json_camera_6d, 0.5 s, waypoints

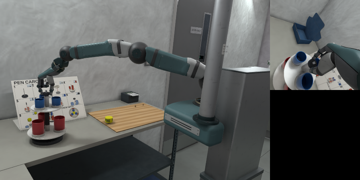R -456 13 1109, -7 97 24, -97 -12 21, 14, tips 8 26 125, 20 67 125, 7 44 70. Camera 564, 7 -97 -24
{"arm": {"position": [-0.456, 0.013, 1.109], "rotation": [-0.230, 0.218, -0.949, -0.971, -0.118, 0.208], "gripper": 0.014, "thumb": [0.008, 0.026, 0.125], "index": [0.020, 0.067, 0.125], "middle": [0.007, 0.044, 0.070]}}

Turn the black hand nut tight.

{"arm": {"position": [-0.456, 0.013, 1.109], "rotation": [-0.229, 0.218, -0.949, -0.971, -0.117, 0.208], "gripper": 0.021, "thumb": [0.015, 0.023, 0.124], "index": [0.016, 0.073, 0.125], "middle": [0.007, 0.044, 0.069]}}
